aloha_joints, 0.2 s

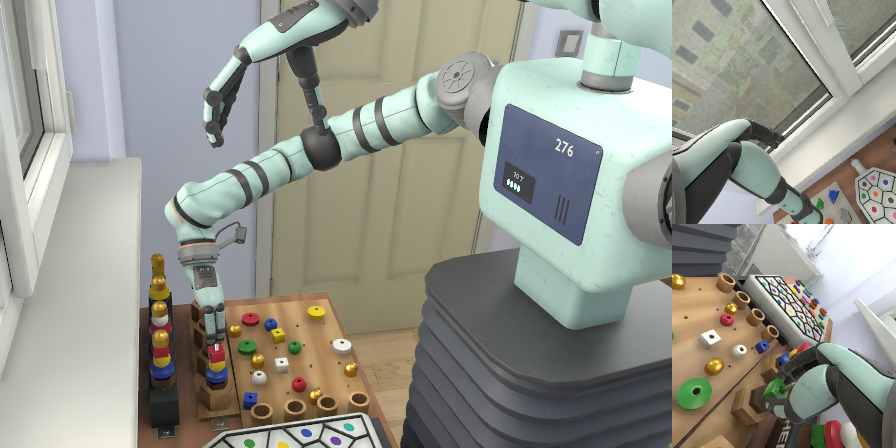R joints 41 49 -44 79 117 -77 -46, 476 -221 84, -1 0 -100, 7 100 0, 16, tips 12 24 104, 19 53 105, 5 54 105. L joints 125 57 -83 100 122 -98 101, 482 83 530, 0 0 -100, -100 0 0, 81, tips 13 10 103, 18 -89 104, 3 -90 105. Torso joints 312. Base. Camera 637 590 705, -36 -82 -45, -93 37 8
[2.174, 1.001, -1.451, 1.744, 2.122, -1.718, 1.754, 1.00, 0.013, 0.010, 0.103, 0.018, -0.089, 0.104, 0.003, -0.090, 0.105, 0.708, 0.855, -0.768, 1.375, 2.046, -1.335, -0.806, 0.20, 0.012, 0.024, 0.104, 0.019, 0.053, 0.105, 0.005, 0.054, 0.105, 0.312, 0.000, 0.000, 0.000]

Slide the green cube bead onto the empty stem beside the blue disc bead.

[2.174, 1.001, -1.451, 1.744, 2.122, -1.718, 1.754, 1.00, 0.013, 0.010, 0.103, 0.018, -0.089, 0.104, 0.003, -0.090, 0.105, 0.696, 0.830, -0.769, 1.339, 2.029, -1.321, -0.841, 0.02, 0.013, 0.034, 0.102, 0.019, 0.049, 0.104, 0.005, 0.050, 0.103, 0.312, 0.000, 0.000, 0.000]
